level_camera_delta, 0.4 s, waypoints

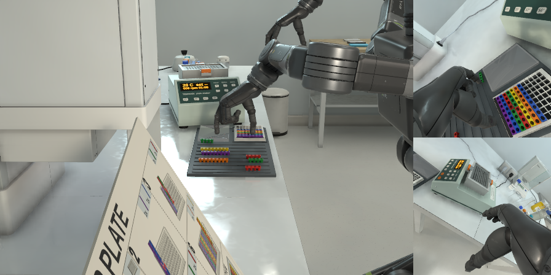R 265 221 1630, 0 100 0, -100 0 4, 96, tips 15 -12 123, 21 106 124, 4 106 125, -13 107 122, -28 104 102. L 70 384 1239, 0 100 0, 100 0 -5, 54, tips 14 0 125, 15 -94 125, 6 -43 74, -10 -40 66, -21 -39 60. Base. Camera 1280, 0 31 95, 100 1 0

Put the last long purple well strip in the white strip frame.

R500500500t500500500 L445507405500500500501t500500500i500500500m500500500r500500500l501500499 B500500500
